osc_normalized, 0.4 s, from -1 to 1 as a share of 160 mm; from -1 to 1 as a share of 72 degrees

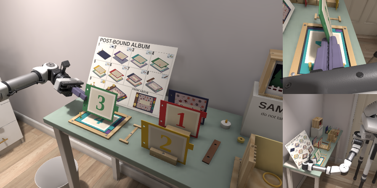R 679 105 88, -24 -93 -27, -93 14 35, 1. Base. Camera 131 -333 468, 83 29 -48, 34 -94 1

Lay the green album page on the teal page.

[0.009, 0.004, -0.034, 0.128, 0.368, 0.035, 1.00, 0.000, 0.000, 0.000]
